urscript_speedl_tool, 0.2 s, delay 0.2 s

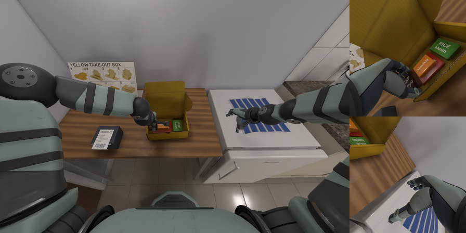R 289 476 338, 0 100 0, -17 0 99, 81, tips 13 -11 103, 18 88 105, 4 90 106, -11 90 103. L -110 520 351, 0 100 -7, 8 -7 -99, 40, tips 13 -9 105, 18 -61 105, 3 -61 105, -11 -61 102. Base. Head 0 52. Camera 634, 0 79 62, 100 0 0

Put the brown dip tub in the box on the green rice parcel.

speedl(in_tool([-0.002, 0.000, 0.000, 0.00, 0.00, 0.00]), a=5) # right
rq_move(1) # right
set_thumb([0.000, 0.000, 0.000]) # right
set_index([0.000, 0.000, 0.000]) # right
set_middle([0.000, 0.000, 0.000]) # right
set_ring([0.000, 0.000, 0.000]) # right
speedl(in_tool([0.218, -0.075, 0.016, 0.09, -0.01, 0.00]), a=5) # left
rq_move(177) # left
set_thumb([0.000, 0.000, 0.000]) # left
set_index([0.000, 0.000, 0.000]) # left
set_middle([0.000, 0.000, 0.000]) # left
set_ring([0.000, 0.000, 0.000]) # left
set_base([0.000, 0.000, 0.00])
set_head([0.00, 0.00])
